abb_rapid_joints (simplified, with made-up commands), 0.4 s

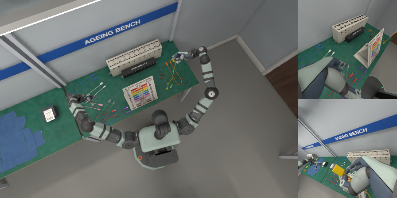R joints 141 44 53 60 32 -82 1, 516 -219 1425, -44 84 -31, 87 32 -37, 0, tips 14 29 91, 16 43 92, 5 38 53, -8 37 47. L joints 144 48 -8 70 -5 -78 -16, 450 420 1146, -54 -60 -59, -81 18 55, 60, tips 12 11 103, 13 -87 104, 5 -37 62, -8 -34 55. Torso joints 831. Base. Camera -40 123 2523, 28 -9 -95, -24 -97 2
T_ROB_R: MoveAbsJ [141.4,44.2,53.0,59.6,31.7,-81.6,1.2], v10, fine, tool0;
T_ROB_R: g_MoveTo 0.0;
T_ROB_R: Set_thumb [13.9,29.3,90.7];
T_ROB_R: Set_index [16.0,42.5,91.7];
T_ROB_R: Set_middle [5.3,38.0,52.7];
T_ROB_R: Set_ring [-8.3,36.5,47.1];
T_ROB_L: MoveAbsJ [143.6,47.8,-8.1,69.5,-4.6,-78.2,-15.9], v10, fine, tool0;
T_ROB_L: g_MoveTo 60.2;
T_ROB_L: Set_thumb [12.3,10.6,103.0];
T_ROB_L: Set_index [12.9,-87.4,104.4];
T_ROB_L: Set_middle [4.9,-36.9,62.2];
T_ROB_L: Set_ring [-8.0,-33.6,55.3];
Set_torso [830.9];
Set_base [0.0,0.0,0.0];

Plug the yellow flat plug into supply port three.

T_ROB_R: MoveAbsJ [140.3,43.4,52.9,58.0,31.1,-82.3,1.3], v200, fine, tool0;
T_ROB_R: Set_thumb [15.5,35.4,87.7];
T_ROB_R: Set_index [17.0,37.5,88.6];
T_ROB_R: Set_ring [-8.3,36.6,47.2];
T_ROB_L: MoveAbsJ [142.2,47.7,-7.0,68.5,-4.5,-78.6,-15.6], v60, fine, tool0;
T_ROB_L: g_MoveTo 60.1;
T_ROB_L: Set_thumb [12.4,10.0,103.3];
T_ROB_L: Set_index [12.4,-89.1,103.8];
T_ROB_L: Set_middle [4.9,-36.9,62.0];
T_ROB_L: Set_ring [-8.0,-33.6,55.2];
Set_base [43.8,-12.7,4.6];
